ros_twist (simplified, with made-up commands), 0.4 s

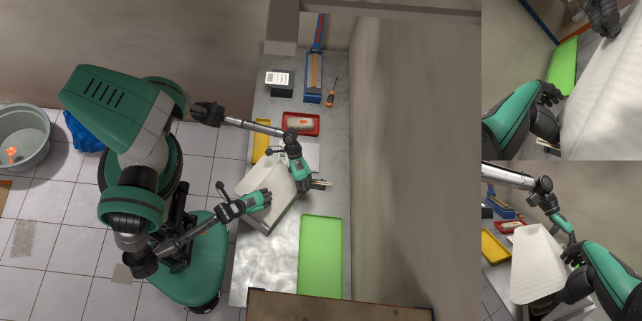R 373 43 168, 12 45 -88, 88 37 31, 62, tips 16 10 125, 20 89 125, 4 86 125, -12 86 122, -28 88 109. L 531 142 109, 6 -7 -100, -44 89 -9, 63, tips 16 -8 125, 21 -86 125, 4 -85 125, -13 -85 121, -28 -88 109. Base. Camera 384 -639 1687, -5 48 -87, 99 10 0

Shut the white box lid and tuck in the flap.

right_twist: {linear: {x: -0.037, y: -0.058, z: 0.000}, angular: {x: 0.00, y: 0.00, z: 0.00}}
right_gripper: {position: 0.051}
right_thumb: {thumb_x: -0.004, thumb_y: -0.006, thumb_z: -0.002}
right_index: {index_x: 0.001, index_y: -0.005, index_z: -0.002}
right_middle: {middle_x: 0.000, middle_y: 0.000, middle_z: 0.000}
right_ring: {ring_x: 0.000, ring_y: 0.000, ring_z: 0.000}
right_little: {little_x: 0.000, little_y: 0.000, little_z: 0.000}
left_twist: {linear: {x: 0.042, y: 0.095, z: 0.040}, angular: {x: -0.15, y: 0.04, z: 0.27}}
left_gripper: {position: 0.060}
left_thumb: {thumb_x: -0.006, thumb_y: -0.002, thumb_z: -0.002}
left_index: {index_x: 0.000, index_y: 0.000, index_z: 0.000}
left_middle: {middle_x: 0.000, middle_y: 0.000, middle_z: 0.000}
left_ring: {ring_x: 0.000, ring_y: 0.000, ring_z: 0.000}
left_little: {little_x: 0.000, little_y: 0.000, little_z: 0.000}
cmd_vel: {linear: {x: 0.000, y: 0.000}, angular: {z: 0.000}}
